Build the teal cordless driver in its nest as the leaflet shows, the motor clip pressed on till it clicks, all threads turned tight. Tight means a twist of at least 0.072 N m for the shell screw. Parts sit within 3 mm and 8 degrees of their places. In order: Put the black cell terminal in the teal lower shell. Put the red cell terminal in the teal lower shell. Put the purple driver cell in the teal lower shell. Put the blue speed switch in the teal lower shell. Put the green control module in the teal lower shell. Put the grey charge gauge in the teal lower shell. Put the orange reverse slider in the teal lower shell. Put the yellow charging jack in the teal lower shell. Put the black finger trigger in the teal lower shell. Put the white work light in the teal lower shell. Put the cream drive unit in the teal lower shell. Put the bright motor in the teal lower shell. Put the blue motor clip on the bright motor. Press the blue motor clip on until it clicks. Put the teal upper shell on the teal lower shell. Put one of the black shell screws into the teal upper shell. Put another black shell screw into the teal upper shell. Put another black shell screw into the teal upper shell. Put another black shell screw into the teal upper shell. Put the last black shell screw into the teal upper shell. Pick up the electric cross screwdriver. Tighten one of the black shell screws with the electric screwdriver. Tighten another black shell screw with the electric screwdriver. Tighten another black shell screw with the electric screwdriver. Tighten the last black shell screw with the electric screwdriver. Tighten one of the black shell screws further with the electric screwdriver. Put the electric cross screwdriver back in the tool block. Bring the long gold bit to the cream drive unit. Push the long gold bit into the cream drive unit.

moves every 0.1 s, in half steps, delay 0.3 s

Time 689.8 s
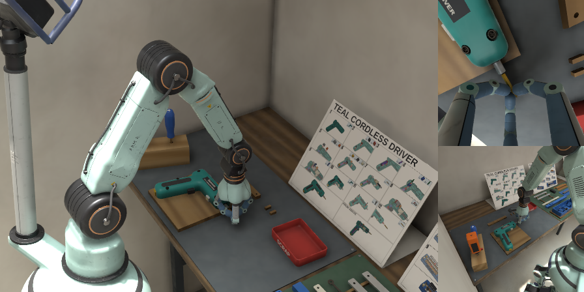C536 R511809582500600500591500458005t500490632i510506632m492503631e470672561

R497500503
hold
R499500503
hold
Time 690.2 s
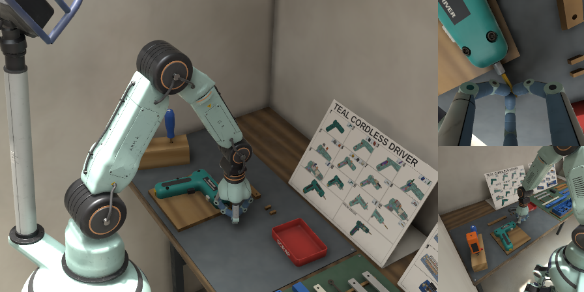C536 R511809582500600500591500458005t500490632i510506632m492503631e469672561

hold
hold
hold
hold
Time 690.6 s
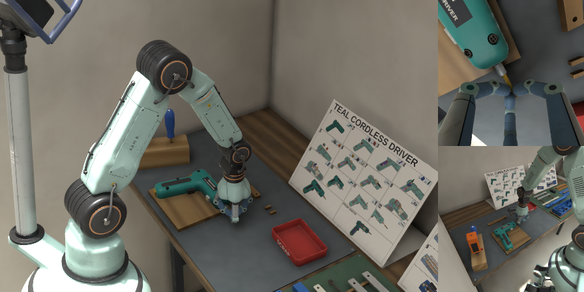C536 R511809583500600500591500458005t500490632i510507632m491503631e469672561

hold
R500502500
hold
R499500503
R498498501
Ri496495497m504501498
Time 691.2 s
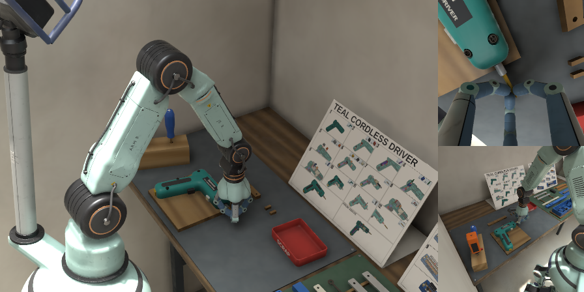C536 R511809583500600500591500458005t500490632i510507632m491503631e469672561

hold
R498500501
hold
R498502501
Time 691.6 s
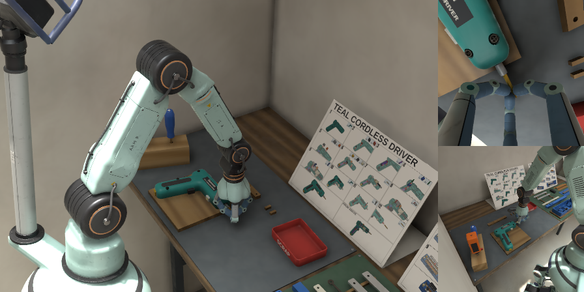C536 R511809583500600500591500458005t500490632i510507632m491503631e469672561

hold
R501502502
Ri497494497m505502498
R501500502
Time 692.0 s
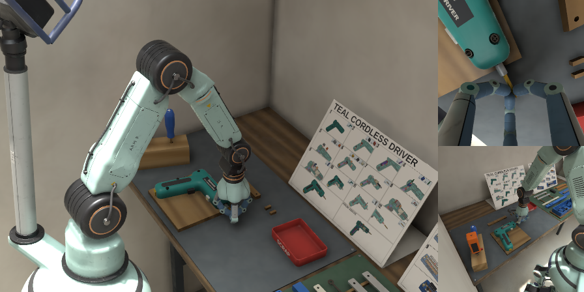C536 R511809583500600500591500458005t500490632i510507632m491503631e469672561

R501498502
hold
R498498501i495497497m503500498
hold
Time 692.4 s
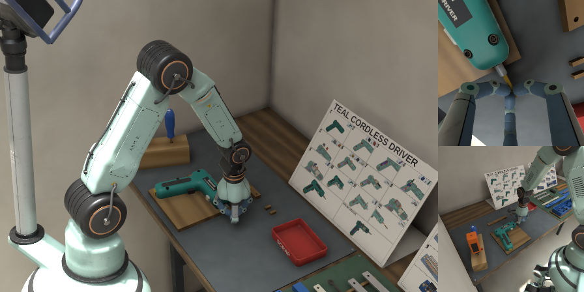C536 R511809583500600500591500458005t500490632i510507632m491503631e469672561

hold
hold
hold
hold
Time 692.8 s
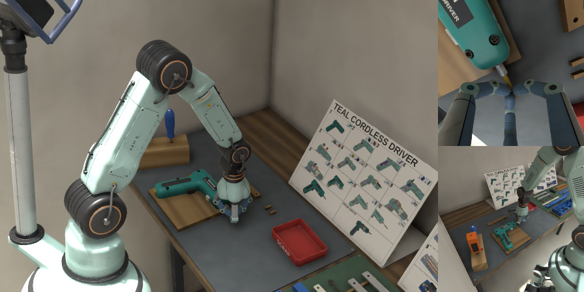C536 R511809583500600500591500458005t500490632i510507632m491503631e469672561

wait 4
R499500503
hold
R500500504
hold
hold
hold
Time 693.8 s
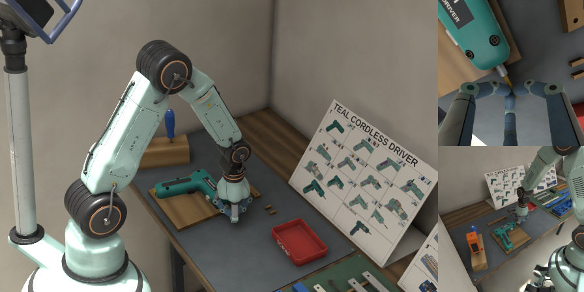C536 R511809583500600500591500458005t500490632i510507632m491503632e469672561

hold
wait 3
R498502501
hold
R499502503
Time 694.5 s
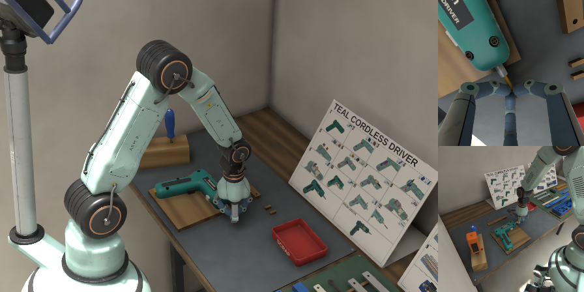C536 R511809583500600500591500458005t500490632i510507632m491504632e469672561

R499502503
R498502501
hold
R498500501
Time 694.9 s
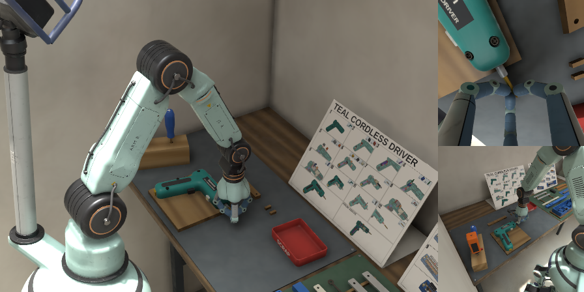C536 R511809583500600500591500458005t500490632i510507632m491504632e469672561

R498498501
hold
hold
R499500503
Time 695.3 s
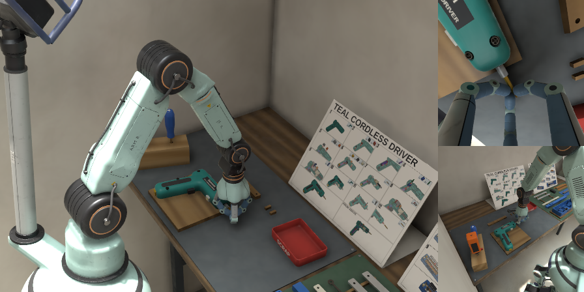C536 R511809583500600500591500458005t500490632i510508632m491504632e469672561

hold
hold
hold
hold
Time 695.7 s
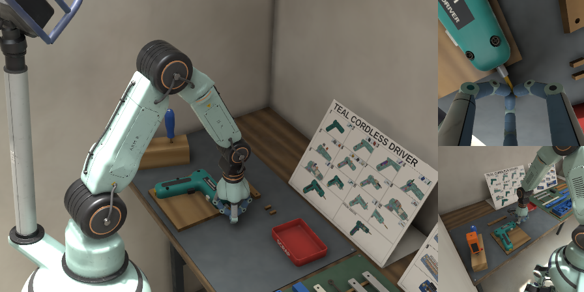C536 R510809583500600500591500458005t500490632i509508632m491504632e469672561

R502500499
hold
R503500497
R502500495
R502500495
R502500495
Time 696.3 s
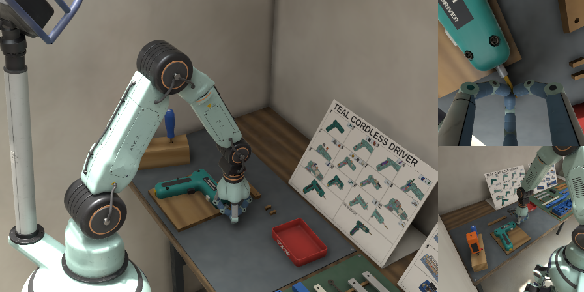C536 R511809583500600500591500458005t500490632i510507632m491503632e469672561

hold
hold
hold
hold
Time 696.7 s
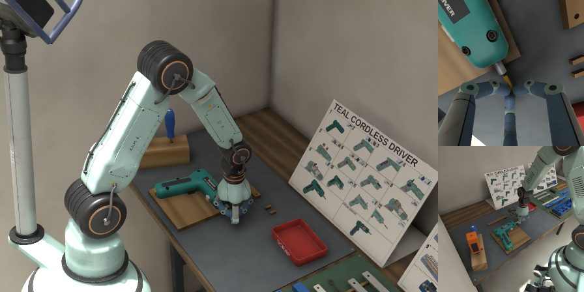C536 R511809582500600500591500458005t500490632i510507632m491503632e470672561

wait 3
R501500497
R504500494
R506502489
R508504486
R506512489
R506518493
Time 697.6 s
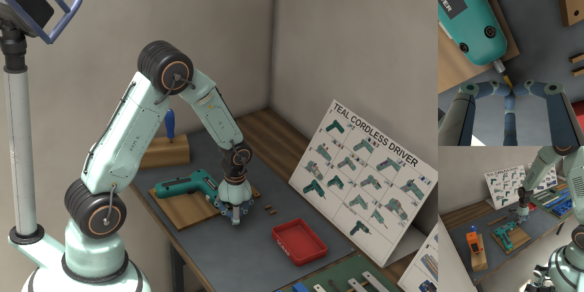C536 R512809581500600500591500458005t500490632i510507632m491503632e470672560

R503516497
R500510500
hold
R500502500
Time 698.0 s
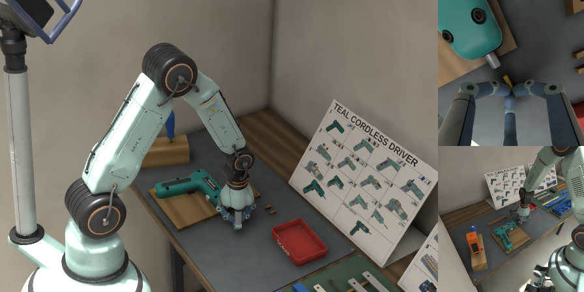C536 R513812579500600500591500458005t500490632i510507632m491503632e472674560

hold
hold
hold
hold
R500502500
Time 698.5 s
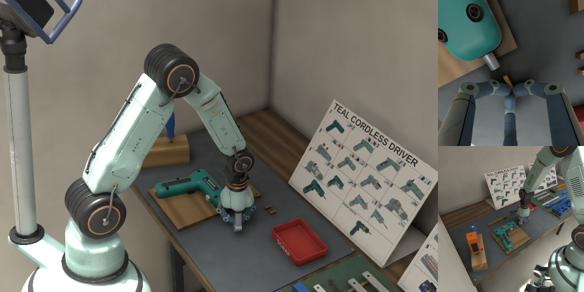C536 R513813579500600500591500458005t500490632i510507632m491503632e473675561

R500504500
R500506500
R500506500
R500500500
Rt500502498m503501500
hold
